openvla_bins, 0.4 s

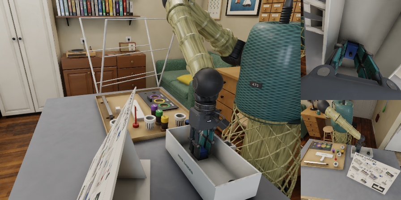R 169 162 686, 0 92 39, -94 14 -32, 31. Base. Camera 1317, 0 -92 -39

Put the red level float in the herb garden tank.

128 128 128 128 128 128 101 128 128 128
